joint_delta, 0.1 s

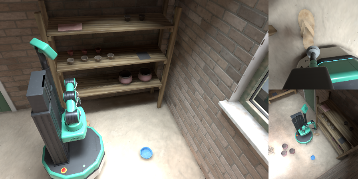R joints -89 53 22 94 -9 17 38, 81 355 205, 4 -10 -99, 86 -50 9, 40. Torso joints 239. Camera 227 -1022 1847, 23 71 -67, 96 -26 5

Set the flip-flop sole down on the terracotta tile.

R487546514456478489632500
